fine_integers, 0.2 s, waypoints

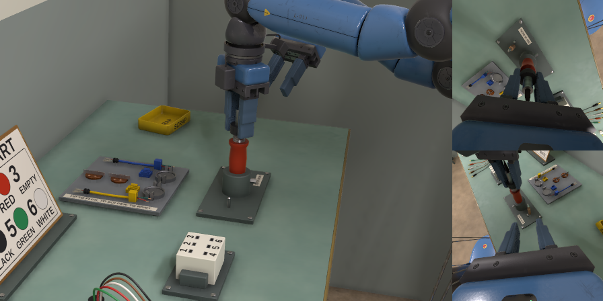R 385 -369 165, 59 49 -64, 65 -76 1, 36. L 493 -236 136, 0 0 -100, -30 95 0, 31. Base. Camera 816 876 593, -24 -88 -40, -97 24 5
38458,-36948,16477,-24525,-9039,-11488,3612,49275,-23571,13567,-4843,31023,-45,3113,0,0,0

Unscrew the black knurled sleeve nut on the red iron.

38394,-36901,16519,-24528,-9044,-11494,3612,49100,-23508,13725,-11693,29136,-34,0,8,-8,-2
